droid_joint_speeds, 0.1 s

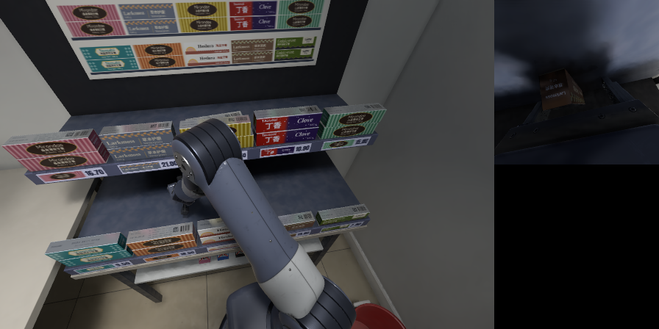R joints -36 54 88 -123 19 139, 596 313 27, 74 20 -65, -25 97 0, 94. Torso joints 433. Base. Head -10 46. Camera 21 141 694, 69 -12 -72, -17 -99 0

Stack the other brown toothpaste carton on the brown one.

[-0.01, -0.01, -0.02, 0.11, -0.01, -0.10, 0.51, 0.000, 0.000, 0.000, 0.00, 0.00, 0.00]
